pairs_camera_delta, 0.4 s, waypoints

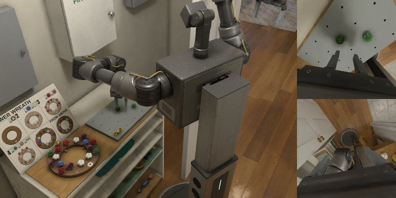R 540 -366 1323, -7 81 58, 61 50 -62, 110. L -161 32 1728, 3 79 61, 100 1 -5, 43. Base. Camera 2031, -3 -79 -62

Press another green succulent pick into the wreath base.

R: position x=+0 y=+0 z=+0 | L: position x=+67 y=-20 z=+60 rotation rx=-0.6 ry=-17.2 rz=-13.5 | base forward=+0 left=+0 turn_left=+0.0
